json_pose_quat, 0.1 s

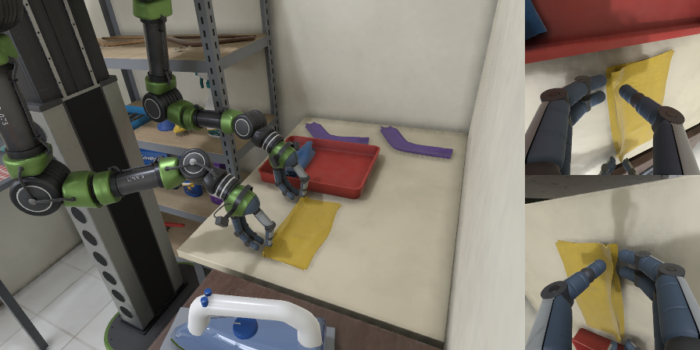R 475 -43 12, 37 0 -93, -93 0 -37, 15, tips 0 -17 146, 12 16 146, -12 16 147. L 475 172 12, 36 -7 -93, 92 -17 37, 16, tips 0 17 146, 12 -16 147, -12 -16 146. Base. Camera 828 -572 592, -45 72 -53, 88 47 -11
{"right": {"position": [0.475, -0.043, 0.012], "rotation": [0.134, -0.694, 0.694, -0.135], "gripper": 0.015, "thumb": [0.000, -0.017, 0.146], "index": [0.012, 0.016, 0.146], "middle": [-0.012, 0.016, 0.147]}, "left": {"position": [0.475, 0.172, 0.012], "rotation": [0.145, 0.755, 0.628, 0.117], "gripper": 0.016, "thumb": [0.000, 0.017, 0.146], "index": [0.012, -0.016, 0.147], "middle": [-0.012, -0.016, 0.146]}, "base": [0.000, 0.000, 0.000]}

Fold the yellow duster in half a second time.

{"right": {"position": [0.465, -0.043, 0.025], "gripper": 0.016, "thumb": [0.000, -0.016, 0.145], "middle": [-0.012, 0.015, 0.147]}, "left": {"position": [0.466, 0.172, 0.025], "rotation": [0.145, 0.758, 0.625, 0.116], "middle": [-0.012, -0.017, 0.147]}}
